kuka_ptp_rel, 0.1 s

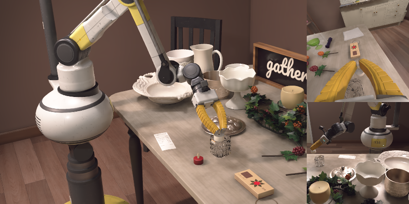R joints 43 51 158 -46 58 -117, 405 -563 132, -3 -81 -59, -100 3 0, 8. Torso joints 134. Camera -337 -1812 867, 34 86 -39, 92 -39 -7

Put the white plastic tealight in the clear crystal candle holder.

PTP_REL {A1 -0.75, A2 0.46, A3 0.32, A4 -0.33, A5 0.53, A6 0.61}
GRIP(7.4)
